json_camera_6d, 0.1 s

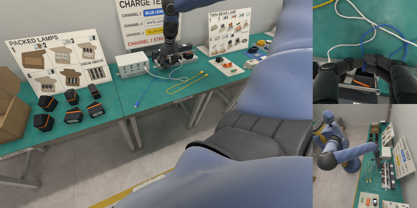R 81 -265 831, 4 48 88, -92 35 -15, 2, tips 0 -15 160, 15 6 160, -15 13 161. Base. Camera 519, 0 -64 -77
{"arm": {"position": [0.081, -0.265, 0.831], "rotation": [0.381, 0.804, -0.456, -0.924, 0.350, -0.155], "gripper": 0.002, "thumb": [0.000, -0.015, 0.160], "index": [0.015, 0.006, 0.160], "middle": [-0.015, 0.013, 0.161]}, "base": [0.000, 0.000, 0.000]}

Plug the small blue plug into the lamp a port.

{"arm": {"position": [0.081, -0.267, 0.832], "rotation": [0.381, 0.806, -0.454, -0.924, 0.350, -0.153], "gripper": 0.000, "thumb": [0.000, -0.011, 0.158], "index": [0.015, 0.004, 0.159], "middle": [-0.015, 0.009, 0.160]}, "base": [0.000, 0.000, 0.000]}
